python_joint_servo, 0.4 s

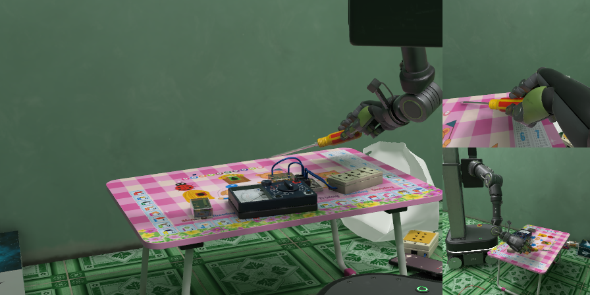R joints 74 64 0 65 -43 59 78, 340 -587 371, 73 13 -67, 33 -93 17, 14, tips 17 37 112, 25 64 113, 1 69 115, -12 46 59, -26 43 54. Torso joints 424. Camera -175 918 766, 47 -85 -26, -88 -47 -5
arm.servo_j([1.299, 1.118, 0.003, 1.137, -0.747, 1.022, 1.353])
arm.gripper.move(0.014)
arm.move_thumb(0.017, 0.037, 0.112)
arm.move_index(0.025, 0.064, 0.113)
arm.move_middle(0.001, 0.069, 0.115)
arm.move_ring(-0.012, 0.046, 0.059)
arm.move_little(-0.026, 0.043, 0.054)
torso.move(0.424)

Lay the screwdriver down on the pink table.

arm.servo_j([1.090, 1.058, 0.102, 1.015, -0.699, 1.043, 1.414])
arm.gripper.move(0.001)
arm.move_thumb(0.023, 0.069, 0.094)
arm.move_index(0.023, 0.050, 0.108)
arm.move_middle(0.005, 0.048, 0.105)
arm.move_ring(-0.012, 0.047, 0.059)
arm.move_little(-0.025, 0.043, 0.054)
